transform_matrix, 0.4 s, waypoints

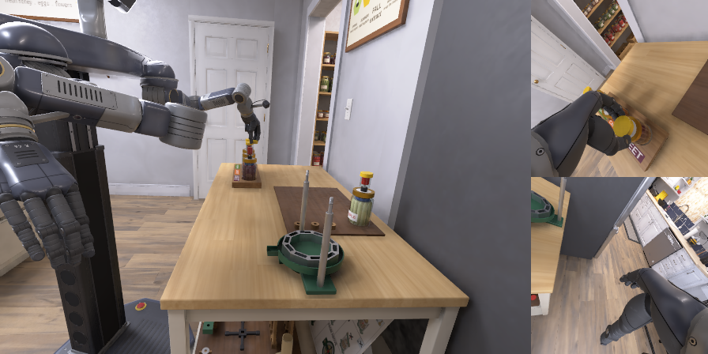R 321 -398 209, 0 0 -100, 96 -30 0, 96, tips 15 -12 123, 21 106 124, 4 106 125, -13 107 122, -28 104 102. L 359 518 235, 0 0 -100, -13 -99 0, 34, tips 15 -21 124, 24 -70 125, 6 -70 125, -11 -42 56, -22 -42 51. Base. Camera 661 -646 406, -19 94 -28, 98 21 5
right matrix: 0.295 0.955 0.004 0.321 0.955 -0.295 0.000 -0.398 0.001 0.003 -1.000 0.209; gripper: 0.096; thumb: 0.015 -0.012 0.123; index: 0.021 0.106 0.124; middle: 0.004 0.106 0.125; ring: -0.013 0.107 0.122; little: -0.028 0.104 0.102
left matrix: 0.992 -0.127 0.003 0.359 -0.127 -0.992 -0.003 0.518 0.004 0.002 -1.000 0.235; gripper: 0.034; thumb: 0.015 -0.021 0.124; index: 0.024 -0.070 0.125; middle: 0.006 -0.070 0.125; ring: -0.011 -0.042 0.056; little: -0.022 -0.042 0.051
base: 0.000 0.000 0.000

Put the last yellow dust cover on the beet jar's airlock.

right matrix: 0.295 0.955 0.003 0.320 0.955 -0.295 0.001 -0.398 0.001 0.003 -1.000 0.209
left matrix: 0.999 -0.044 -0.001 0.335 -0.044 -0.999 0.003 0.547 -0.001 -0.003 -1.000 0.221; gripper: 0.020; thumb: 0.017 -0.042 0.120; index: 0.023 -0.059 0.123; middle: 0.006 -0.059 0.122; ring: -0.011 -0.043 0.056
